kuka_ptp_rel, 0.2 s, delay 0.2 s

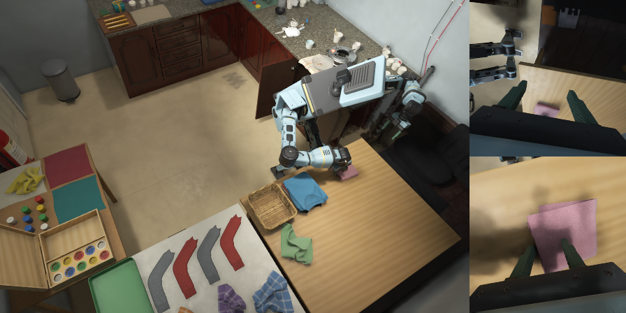R joints 122 38 -90 111 91 -76 73, 483 -100 792, 0 24 -97, 2 97 24, 52. L joints 136 73 -86 121 113 -86 -40, 430 283 908, 0 -34 -94, 100 0 0, 79. Torso joints 279. Base. Camera 1056 -1142 2361, -50 27 -83, 44 90 3

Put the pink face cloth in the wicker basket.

R: PTP_REL {A1 0.65, A2 -0.67, A3 0.23, A4 -0.58, A5 0.75, A6 -1.18, A7 -1.18}
